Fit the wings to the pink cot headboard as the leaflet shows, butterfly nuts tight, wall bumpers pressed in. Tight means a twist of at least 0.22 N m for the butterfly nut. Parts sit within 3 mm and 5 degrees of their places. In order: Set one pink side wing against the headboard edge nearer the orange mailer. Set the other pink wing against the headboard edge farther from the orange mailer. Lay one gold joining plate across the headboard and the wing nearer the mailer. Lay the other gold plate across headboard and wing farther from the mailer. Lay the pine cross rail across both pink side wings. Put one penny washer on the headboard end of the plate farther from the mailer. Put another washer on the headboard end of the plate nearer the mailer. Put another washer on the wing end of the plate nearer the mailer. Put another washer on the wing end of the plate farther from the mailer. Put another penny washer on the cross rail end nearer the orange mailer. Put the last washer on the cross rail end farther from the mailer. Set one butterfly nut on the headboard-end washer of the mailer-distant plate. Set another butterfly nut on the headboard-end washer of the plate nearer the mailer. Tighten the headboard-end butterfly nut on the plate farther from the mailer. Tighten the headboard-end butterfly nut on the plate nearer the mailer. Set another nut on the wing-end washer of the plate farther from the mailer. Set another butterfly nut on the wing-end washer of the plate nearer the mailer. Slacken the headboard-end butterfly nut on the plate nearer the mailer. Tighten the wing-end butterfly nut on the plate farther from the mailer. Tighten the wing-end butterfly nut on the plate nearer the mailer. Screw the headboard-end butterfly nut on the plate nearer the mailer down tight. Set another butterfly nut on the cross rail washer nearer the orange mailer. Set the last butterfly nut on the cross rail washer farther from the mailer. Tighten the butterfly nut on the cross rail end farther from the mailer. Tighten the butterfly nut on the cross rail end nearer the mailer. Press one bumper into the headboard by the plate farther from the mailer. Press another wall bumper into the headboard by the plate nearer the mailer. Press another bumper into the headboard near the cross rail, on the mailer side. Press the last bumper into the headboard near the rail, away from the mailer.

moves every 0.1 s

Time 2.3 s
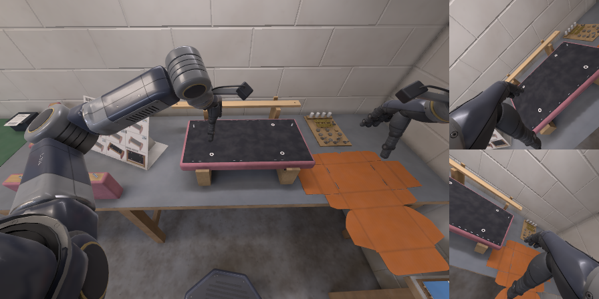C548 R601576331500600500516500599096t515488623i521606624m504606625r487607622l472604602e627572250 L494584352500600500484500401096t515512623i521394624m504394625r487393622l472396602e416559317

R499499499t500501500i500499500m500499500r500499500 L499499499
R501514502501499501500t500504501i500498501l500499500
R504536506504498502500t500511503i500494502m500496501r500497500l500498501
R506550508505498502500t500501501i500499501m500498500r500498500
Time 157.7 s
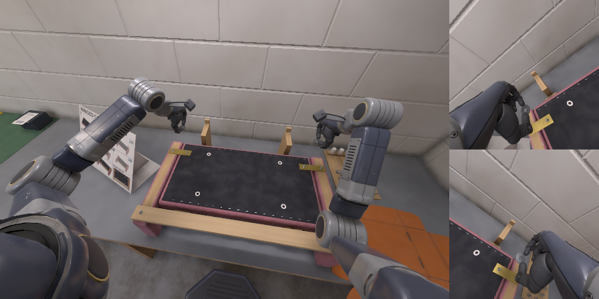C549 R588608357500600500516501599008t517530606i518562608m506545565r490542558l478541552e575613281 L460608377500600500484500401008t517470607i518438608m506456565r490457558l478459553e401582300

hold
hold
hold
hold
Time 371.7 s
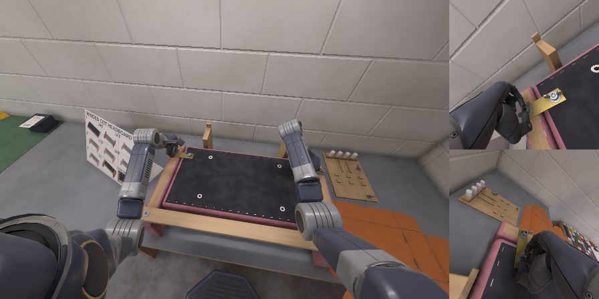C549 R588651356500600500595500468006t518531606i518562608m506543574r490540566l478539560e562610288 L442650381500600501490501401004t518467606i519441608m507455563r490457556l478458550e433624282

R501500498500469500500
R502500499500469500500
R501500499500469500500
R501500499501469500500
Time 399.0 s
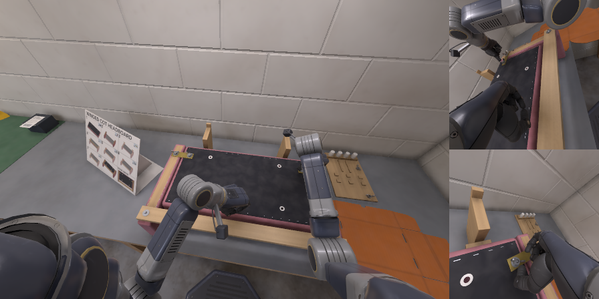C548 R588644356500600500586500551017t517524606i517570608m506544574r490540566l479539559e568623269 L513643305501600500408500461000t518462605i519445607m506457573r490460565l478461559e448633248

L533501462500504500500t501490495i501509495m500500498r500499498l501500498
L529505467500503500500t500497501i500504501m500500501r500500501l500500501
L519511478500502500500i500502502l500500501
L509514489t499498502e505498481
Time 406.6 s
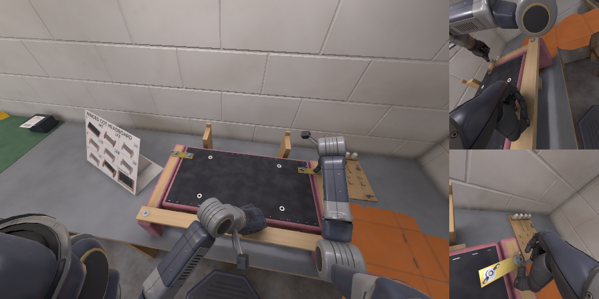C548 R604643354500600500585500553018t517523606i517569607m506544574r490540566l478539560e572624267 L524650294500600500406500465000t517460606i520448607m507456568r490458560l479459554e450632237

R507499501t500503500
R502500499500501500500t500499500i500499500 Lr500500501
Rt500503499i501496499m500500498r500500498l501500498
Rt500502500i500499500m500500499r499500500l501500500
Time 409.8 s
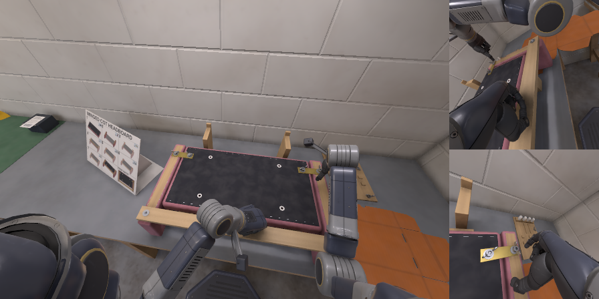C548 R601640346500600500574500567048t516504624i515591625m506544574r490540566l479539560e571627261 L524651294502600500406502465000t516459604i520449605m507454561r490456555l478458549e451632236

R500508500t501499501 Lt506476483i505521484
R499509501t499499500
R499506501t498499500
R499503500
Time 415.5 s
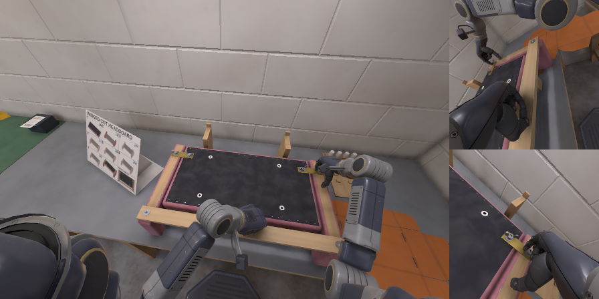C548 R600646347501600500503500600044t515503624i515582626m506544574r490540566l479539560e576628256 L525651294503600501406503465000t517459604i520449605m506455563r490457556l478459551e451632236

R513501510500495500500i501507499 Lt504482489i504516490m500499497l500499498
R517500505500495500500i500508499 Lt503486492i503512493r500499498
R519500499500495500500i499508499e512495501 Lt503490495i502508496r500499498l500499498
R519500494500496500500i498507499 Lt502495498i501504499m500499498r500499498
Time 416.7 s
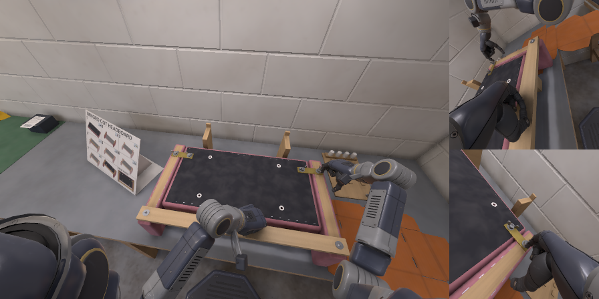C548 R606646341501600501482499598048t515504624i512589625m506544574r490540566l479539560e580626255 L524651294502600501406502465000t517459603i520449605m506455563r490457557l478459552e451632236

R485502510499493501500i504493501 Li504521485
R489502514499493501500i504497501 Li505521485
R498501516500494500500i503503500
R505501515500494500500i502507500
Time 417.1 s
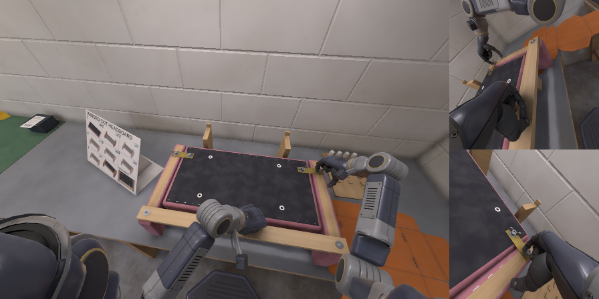C548 R604646347500600500473500596043t515503624i517579626m506544574r490540566l479539560e582624259 L525651294503600501406503465000t517459604i520449605m506455563r489457556l478458551e451632236

R512501512500495500500i500510500 Li505521484
R516501508500495500500i499512499 Lt504480487i504518488m500499497r500499498l500499498
R519501502500496500500i499513499 Lt503484490i503514491
R520501497500496499500i498510499 Lt503488494i502510495r500499498
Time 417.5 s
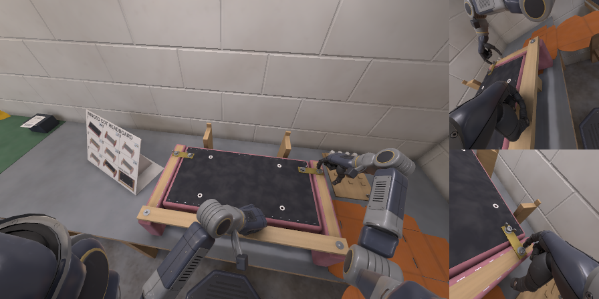C548 R610646349500600500465500594050t515504624i520593625m506544574r490540566l479539560e587621263 L525651294503600501406503465000t517459604i520449605m506455561r490456555l477457550e451632236

R517500492500496499500i497506499 Lt502493497i501506498m500499498r500499498l500499498
R512500488500496500500i496500500 Lt501498500i500502501m500499498r500499498
R505500486500497500500i495495500 Lt501500501i500499502m500500501r500499500l501500500
R500499485500497500500i496490501 Lt502490496i501508497m500502504r500501503l501502503
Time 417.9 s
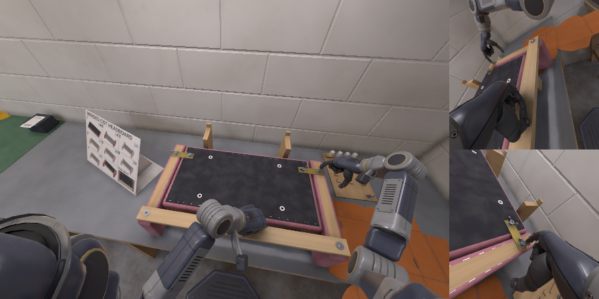C548 R613646344500600500458500591056t515503624i515605623m506544574r490540566l479539560e589620261 L525651294503600500406502465000t517460603i520449604m506454560r490456554l478457549e451632235

Ri496485502 Lt504480489i503516490m500502505r500501504l501502504
Ri499481503 Lt505476485i505520487m500501503r500501502l501501502
Ri498481502 Lt505476485i505520486
R502502498i499482502 Lt505476484m500499499
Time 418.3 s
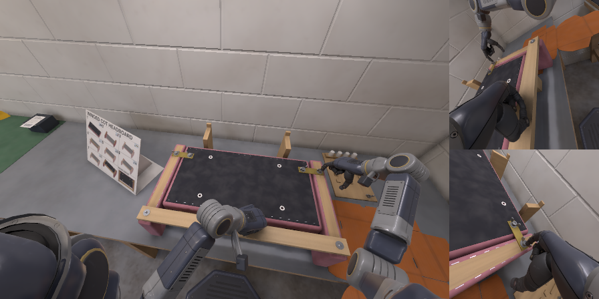C548 R612646343500600501456499590052t515503624i514598624m506544574r490540566l479539560e589621260 L525651294503600501406503465000t517459603i520449605m506456564r490457557l478458551e451632236

Ri499481502 Li505521485
Ri500480501 Lt505475484i505522485r500500499
R502501499499500499500t500499500i500480501
R498496504499499499500i500479501
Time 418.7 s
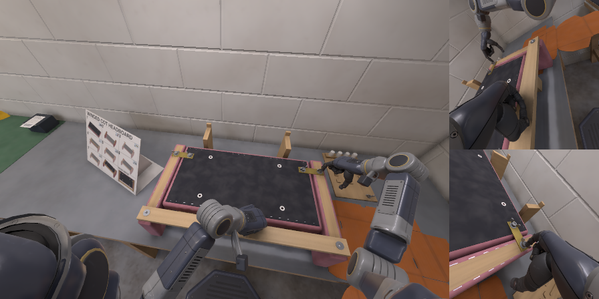C548 R612645344500600501455499590051t515503624i514594625m506544574r490540566l479539560e589621260 L525651294503600501406503465000t517459604i520449605m506455563r490457556l478458551e451632235

R492492513499497500500i500480501 Lt505478485i505519486m500499498r500499498l500499499
R484494528499492500500i501484501 Lt504482489i504516490m500499497l500499498
R484499527499492500500i501507500 Lt503486492i503512493r500499498
R493500513i501513500 Lt502490496i502508497m500499498r499499498l500499498
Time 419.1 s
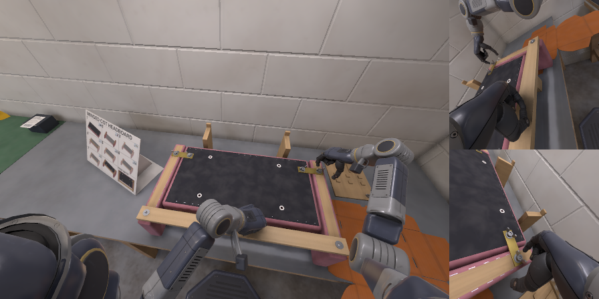C548 R607643353500600500447500585044t515503624i515581626m506544574r490540566l479539560e591616268 L524651294503600501406503465000t517459604i520449605m506454560r490456554l478457549e451632235

Ri500513499 Lt502495499i501503500m500499498r499499498
R500500499i500507500 Lt502493498i501505499m500500499
R500500500i500503500 L500500500500500500500t503484491i503513492m500501503r500500502l501501502
Lt505476484i504520485m500501504r500501503l501502503
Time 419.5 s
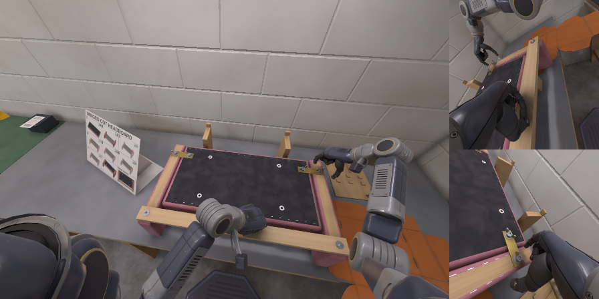C548 R606643353500600500448500585050t515502624i515591626m506544574r490540566l479539560e590615268 L524650294503600500406503465000t517459605i520449606m507454560r490456554l478457549e450632236

Lt505476482i505521483
hold
Lt505475482i505522483
R499499499t500501499i500497497 Lt505476482i505521483
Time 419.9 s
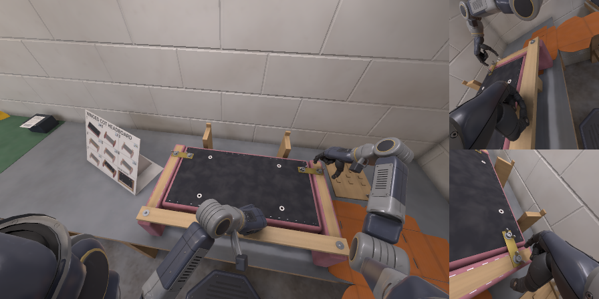C548 R606643353500600500448500585050t515502624i515591625m506544574r490540566l479539560e590615268 L525650294503600501406503465000t516458605i519449607m507455563r490457556l478459551e451632235

R499496499500498500500t500505499i500497500 Lt504483487i504515488m500500502r500500502l500501501
R499492499500497500500t501515499i501487501m500500498r500500498l500500498 Lt502496496i501502497m500502507r501503504l501501503
R499494500500500500500t500503496i500498495m499500500r499500500l500500499 Lt501507500i499492501m500501507r500502508l501502507
R499498500500504500500t500505499i500495499m500500499r500500499 Lt501508501i499491502m500501508
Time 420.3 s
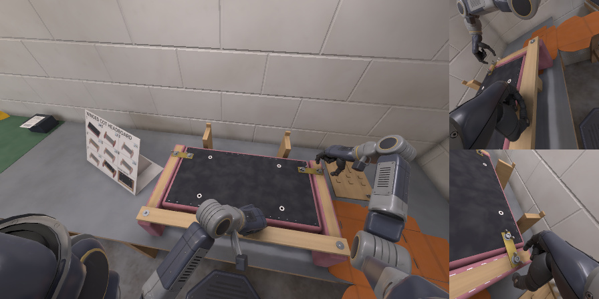C548 R606641353500600500447500585036t516511622i515582623m506544573r490540565l478539559e591615268 L524650293503600500406503465000t517460604i520447605m507456569r490460562l479461556e450632235

R498500499500507500500t500512500i501487498m500500498r500500498l500500498 L499502499i499491503m500500506
R499500499500509500500t500497499i500500492m500500501r500500501l500500501 L499503499i499493503m500501504r500500502l500500502
R499501500500511500500t500496493i500503492 L499505499t500503502i498495503m500500502r500500502
R498502500500512500500t499494490i499508493m500500502r500500502 Lt501500500i499500501r500500501
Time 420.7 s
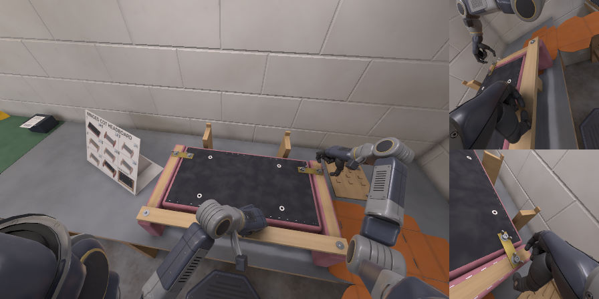C548 R606642353500600500460500592036t516511619i516581616m506544574r490540566l478539560e589617267 L525650293503600501406503465000t517464605i519443606m507457574r490460566l478461559e451632235

R498503501501513500500t499500491i500500493 L499506499t501494498i501505498m500500497r500500498l500500498
R499504501500514499500t500504491i500497492 L499507500t502489494i502510495r500500497l501500497
R499504500500514499500t501505493i501496494 L498507500t502489494i502510495m500500497r500500497
R498503500500515500500t500505497i500497500m500500499l501500499 L498506499t501494498i501506499m500500497r500500497l501499498
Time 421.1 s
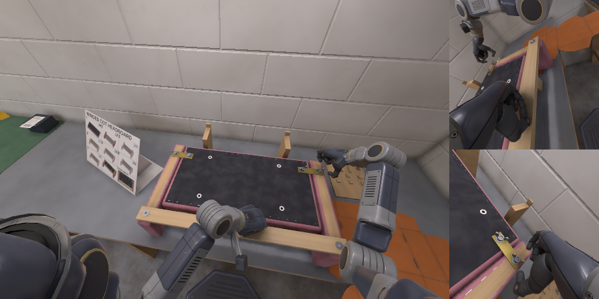C548 R606643353500600500478500598031t516515609i516578608m506544574r490540566l478539560e585620264 L525651294503600501406503465000t518459602i520447603m507457571r490460563l479461557e451632234

R498503500500516500500t501512497i501489499m500500497r500500497l501500498 Lt500496500i500504501m500500497r500500497l501499498
R498503500500516500500t501504499i501496499m500500501r500501500l501500500 L498506498t500498500i499502501m500500497l500500498
R499503500500517500500m500500501r500500501 Lt500499501i499500502m500500497r500500497l500500498
R499503500500517499500t500500499i501496498m500500501r500500501l500500501 Lt500501501i499499502m500500497l500500498
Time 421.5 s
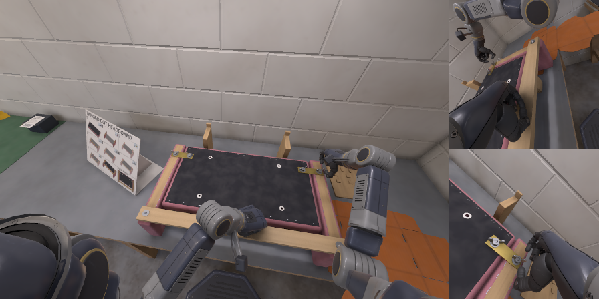C548 R606645354500600500507500600022t517521606i517573607m506544574r490540566l479539559e581623262 L525651294504600501406504465000t518459603i520447604m507457567r490460560l479460554e451631234

R498503500500518499500t501509497i502488496m500500497r500500498l500500498 Lt500502502i499498503m500500497r500499497l500499498
R498501500500519500500t500502500i500496501m500500501r499500500l500499500 Li499497503m500499498r500499499
R498500500500519500500t501503501i500500502m500500501r500500501l500500501 Lt500503503m500499500r500498500l500499500
R499500500500518500500t500500501i500499501m500500501r500500501l500500501 Li499496504m500500502r500499502l500500502
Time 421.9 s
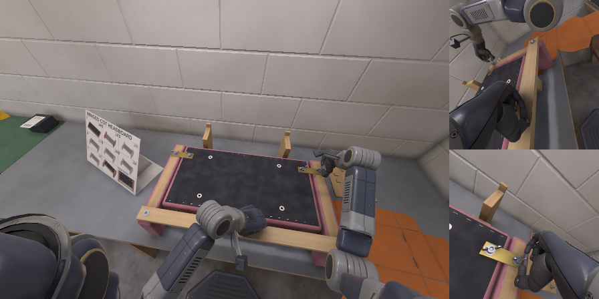C548 R606646354500600500535500594014t517526606i518567608m506544574r490540566l479539560e577625262 L525651293504600501406504465000t518459603i520447604m507456565r490458558l478459553e451631234

R499505500500511500500t501509497i502490496m500500497r500501498l500501498 Lm500500503r500500503l500501503
R499510500t500503500i500496500m500500501r500500501l501500500 Lt500504503i499496504m500500504
R499511500t500503501m500500501r500500501l500500501 Lr500501502l501501502
R499509500t500499501i499500502r500500501l500500501 Lm500500503r500501502l501500502
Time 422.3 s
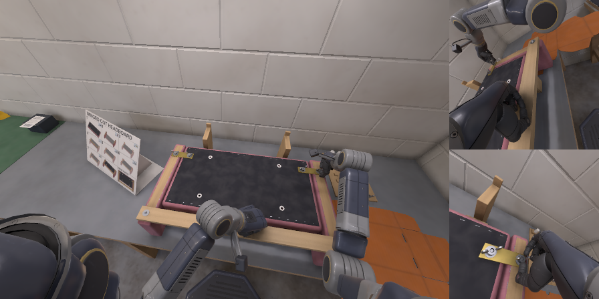C548 R605650354500600500541500591007t517531606i518562607m506543574r490540566l479539560e575626261 L525651293504600501406504465000t518459603i520447604m507456569r490459561l479460556e451631234

R499505499t501507497i501492497m500500497r500500497l500500498
Rt500500499i500498499m500501500r500500499l501500500 Li499495504m500500502r500500502
Rt500500501i500502500m500500501r500500501 Ll500500501
Rl500500501
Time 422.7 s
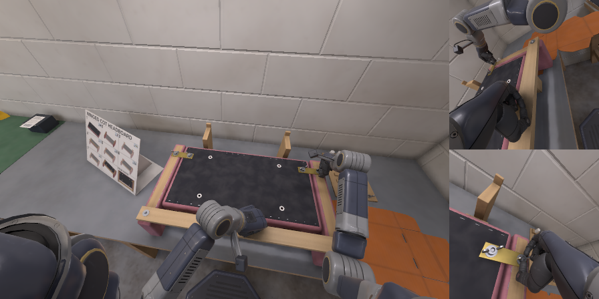C548 R605651354500600500541500591005t518532606i518562607m506544574r490540566l479539559e575626260 L525651293504600501406504465000t518459603i520447604m507456571r490459564l479460557e451631234

R499499499500504500500i500502501r500500501
R500499499500521500500
R499500499500540500500 Lm499500501
R498500499500549499500
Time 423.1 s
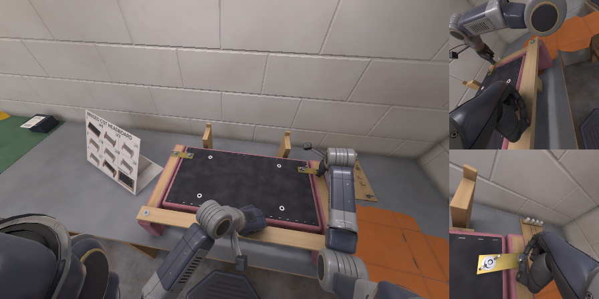C548 R605651354499600500574501567007t518532606i518564608m506543574r490540566l478539559e572626263 L525651294504600501406504465000t518460603i520447604m506456572r490459564l479460557e451631234

R499499499500550499500i500499500
R500499498500550500500e496484532 Lr500500501
R500499498500551500500i499498499
R499500498500551500500
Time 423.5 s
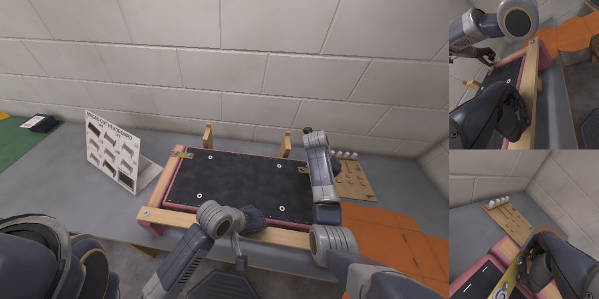C548 R605651354500600500600500496007t517531607i518563608m506543574r490540566l478539559e569619276 L525651293504600501406504465000t518460603i520447604m506456572r490459564l479460558e451631234

R498500498500549500500
R498499498500545500500
R498499499500542500500
R498499499500531500500
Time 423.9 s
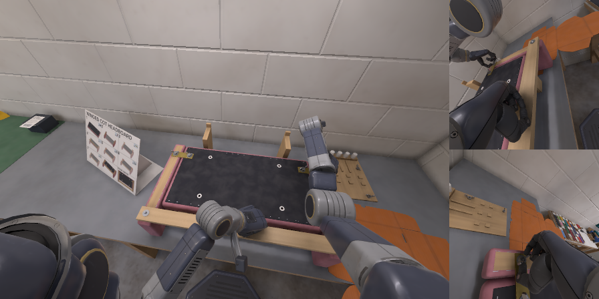C548 R605651354500600500576500435008t517531607i518563608m506543574r490540566l478539559e567603293 L525651293504600501406504465000t518460603i520447604m506456572r490459565l479460558e451631233

R498499498500514500500
Rt502501499
Ri500498499
R499500499500500500500
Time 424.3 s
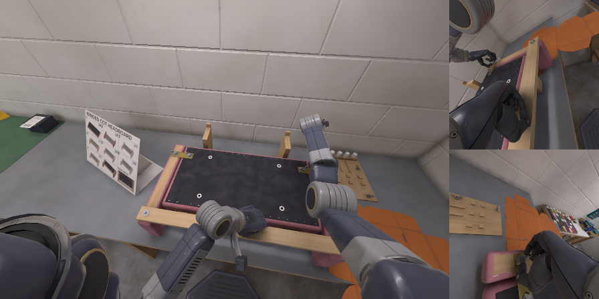C548 R605650353500600500571500430007t518531606i518563608m506543574r490540566l478539559e567599296 L525651293504600501406504465000t518460603i520447604m506456572r490459565l479460558e451631233

Rt501502499
hold
R499500500500492500500t501498500i499502500
R500499499500478500500t501497500i499503500
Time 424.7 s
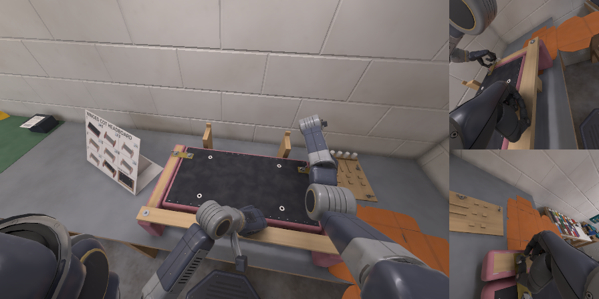C548 R605650354500600500578500437008t518530606i518564608m506543574r490540566l478539559e567601295 L525651293504600501406504465000t518460603i520447604m506456572r490459565l479460558e451631234

R500495499500471500500t500493501i499507500
R500489499500472500500t499495500i499505500
R501486500500470500500
R501488500500463500500t499499500i500501500
